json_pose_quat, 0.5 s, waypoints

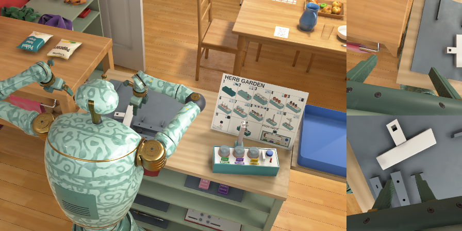R 473 -20 105, 0 15 -99, 100 -6 -1, 45. L 362 332 227, 44 0 -90, 0 -100 0, 110. Base. Camera -710 -568 1391, 67 20 -72, 30 -95 2
{"right": {"position": [0.473, -0.020, 0.105], "rotation": [0.054, -0.725, -0.685, -0.051], "gripper": 0.045}, "left": {"position": [0.362, 0.332, 0.227], "rotation": [0.002, 0.975, 0.001, 0.224], "gripper": 0.110}, "base": [0.000, 0.000, 0.000]}

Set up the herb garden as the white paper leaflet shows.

{"right": {"position": [0.488, 0.076, 0.053], "rotation": [0.000, -0.645, -0.764, 0.001]}, "left": {"rotation": [0.003, 0.975, 0.001, 0.224]}}
